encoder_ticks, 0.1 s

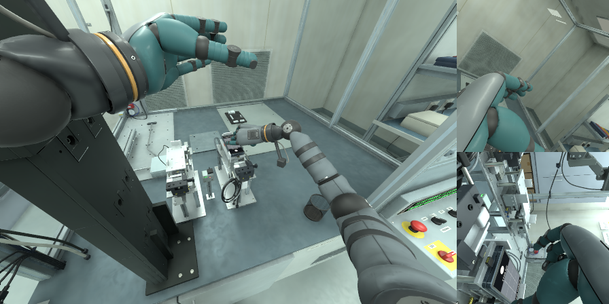R joints 50 41 -25 77 86 -59 -90, 617 -211 310, 74 5 -67, 8 98 16, 55, tips 15 -1 124, 15 94 125, 6 44 74, -10 40 66, -21 39 60. L joints 152 35 -114 122 20 -24 -163, 385 -102 665, 6 -99 -9, -98 -4 -21, 96, tips 15 12 123, 21 -106 124, 4 -106 125, -13 -107 122, -28 -104 102. Torso joints 751. Camera 138 -25 683, 74 -22 -63, -28 -96 0
2616,2514,1759,2928,3029,1377,1020,55,15,-1,124,15,94,125,6,44,74,-10,40,66,-21,39,60,3773,2452,749,3435,2279,1777,193,96,15,12,123,21,-106,124,4,-106,125,-13,-107,122,-28,-104,102,751

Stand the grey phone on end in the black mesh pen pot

2652,2481,1726,2871,3006,1365,931,54,15,-1,124,15,94,125,6,44,74,-10,41,66,-21,39,60,3773,2452,749,3436,2279,1777,193,96,15,12,123,21,-106,124,4,-106,125,-13,-107,122,-28,-104,102,751
